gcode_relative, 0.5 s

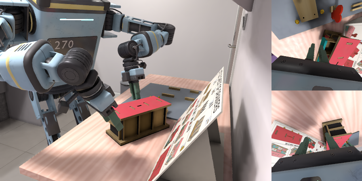R 600 -175 126, 7 49 -87, -99 14 0, 57. L 441 93 91, 31 -5 -95, 94 -15 32, 16. Base. Camera 1037 -539 426, -65 68 -33, 72 70 3

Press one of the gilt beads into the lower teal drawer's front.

T2 G91 G1 X32.7 Y-5.9 Z-10.8 A-1.1 B-5.6 C0.1 S15.7
